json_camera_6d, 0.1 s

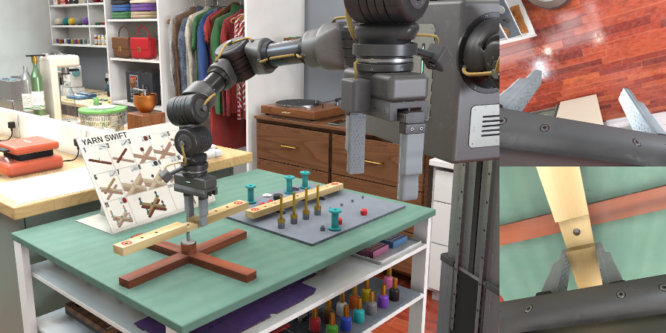R -137 137 1544, 2 97 24, -77 -14 62, 35. L 151 10 697, 1 97 24, 30 22 -93, 110. Base. Camera 600, -1 -97 -24
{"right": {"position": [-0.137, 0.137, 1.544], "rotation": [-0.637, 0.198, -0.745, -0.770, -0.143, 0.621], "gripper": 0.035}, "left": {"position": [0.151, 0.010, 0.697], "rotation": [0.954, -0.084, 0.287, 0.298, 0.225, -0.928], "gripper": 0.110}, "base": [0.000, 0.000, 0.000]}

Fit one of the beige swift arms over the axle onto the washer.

{"right": {"position": [-0.137, 0.141, 1.545], "rotation": [-0.637, 0.189, -0.747, -0.770, -0.144, 0.621], "gripper": 0.026}, "left": {"position": [0.151, 0.010, 0.697], "rotation": [0.954, -0.083, 0.287, 0.299, 0.225, -0.927], "gripper": 0.110}, "base": [0.000, 0.000, 0.000]}
